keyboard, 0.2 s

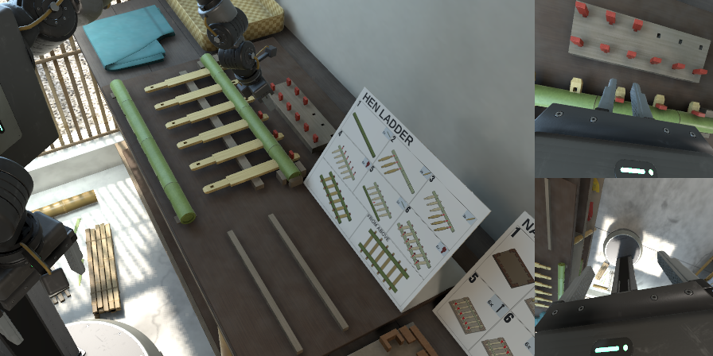R -297 668 387, 0 100 0, -48 0 -88, 110. L 7 1010 1209, 38 90 20, 46 0 -89, 26. Base. Camera 1092, 0 74 67, 100 0 0

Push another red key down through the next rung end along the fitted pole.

L> d40 w19
